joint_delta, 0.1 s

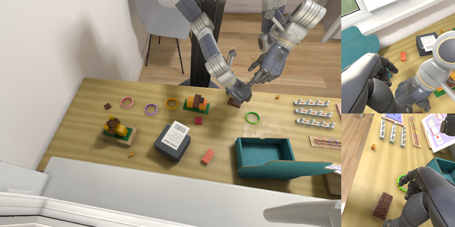R joints 99 -40 -112 78 -1 -81 -52, 365 177 840, -19 6 -98, 34 94 0, 53, tips 14 1 124, 15 93 125, 6 44 74, -10 40 66, -21 40 59. L joints 67 21 -51 127 49 -100 12, 390 178 1002, -7 -40 -91, -99 17 0, 48, tips 15 -4 124, 15 -90 126, 6 -44 74, -10 -40 66, -21 -39 60. Torso joints 617. Base. Camera 869 -10 1521, -48 -14 -87, -16 98 -7

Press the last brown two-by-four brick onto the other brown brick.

R498504503495503508498499t500500500i500500500m500500500r500501499l500500500 L500500500500500500500499t501500500i500500500m500500499r500500500l501500499 B500500500
